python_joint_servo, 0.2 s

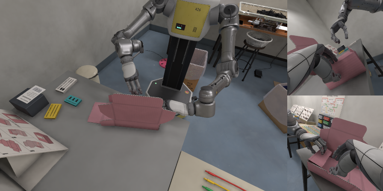R joints 43 37 -29 101 52 -61 33, 740 -128 938, 7 42 -91, 92 33 22, 32, tips 15 27 134, 25 75 135, 6 75 136, -11 75 131. L joints 53 21 -26 59 104 -54 -66, 791 5 862, 18 -60 -78, -22 75 -63, 44, tips 14 -20 134, 25 -80 135, 6 -80 135, -11 -82 131. Torso joints 672. Base. Camera 1254 47 1484, -65 -19 -74, -34 94 6
right.servo_j([0.752, 0.651, -0.501, 1.767, 0.910, -1.070, 0.572])
right.gripper.move(0.032)
right.move_thumb(0.015, 0.027, 0.134)
right.move_index(0.025, 0.075, 0.135)
right.move_middle(0.006, 0.075, 0.136)
right.move_ring(-0.011, 0.075, 0.131)
left.servo_j([0.930, 0.372, -0.450, 1.033, 1.820, -0.945, -1.150])
left.gripper.move(0.044)
left.move_thumb(0.014, -0.020, 0.134)
left.move_index(0.025, -0.080, 0.135)
left.move_middle(0.006, -0.080, 0.135)
left.move_ring(-0.011, -0.082, 0.131)
torso.move(0.672)
base.move(0.000, 0.000, 0.000)

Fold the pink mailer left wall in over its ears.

right.servo_j([0.776, 0.672, -0.508, 1.700, 1.049, -1.121, 0.516])
right.move_thumb(0.014, 0.026, 0.134)
right.move_index(0.025, 0.075, 0.136)
right.move_middle(0.006, 0.074, 0.135)
left.servo_j([0.930, 0.372, -0.451, 1.031, 1.818, -0.944, -1.148])
left.gripper.move(0.043)
left.move_thumb(0.013, -0.020, 0.134)
left.move_index(0.025, -0.080, 0.136)
left.move_middle(0.006, -0.078, 0.135)
left.move_ring(-0.011, -0.083, 0.131)
